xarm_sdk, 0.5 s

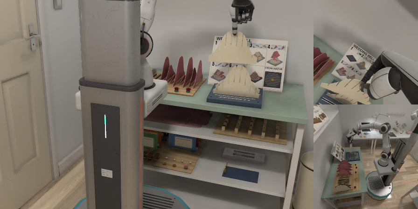R 562 -343 1105, 10 1 -100, 100 2 10, 0, tips 21 57 176, 24 75 178, 9 64 89, -14 61 80, -31 59 72. Base. Camera -1278 -541 1372, 89 29 -35, 32 -95 2
arm.set_servo_cartesian([561.9, -343.3, 1105.3, 174.4, -0.3, 91.0])
arm.set_gripper_position(0)
arm.move_thumb(21.5, 57.1, 175.7)
arm.move_index(23.7, 75.0, 177.7)
arm.move_middle(9.4, 63.8, 89.3)
arm.move_ring(-14.2, 61.3, 79.6)
arm.move_little(-31.0, 59.3, 72.3)
base.move(0.0, 0.0, 0.0)

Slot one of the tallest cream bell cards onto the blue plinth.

arm.set_servo_cartesian([553.6, -383.8, 1021.0, 174.5, 0.5, 85.1])
arm.move_thumb(23.5, 68.1, 172.7)
arm.move_index(25.3, 64.8, 173.6)
arm.move_middle(9.4, 63.9, 89.3)
arm.move_ring(-14.4, 61.7, 79.3)
arm.move_little(-30.3, 58.9, 72.6)
base.move(0.0, 0.1, 0.0)
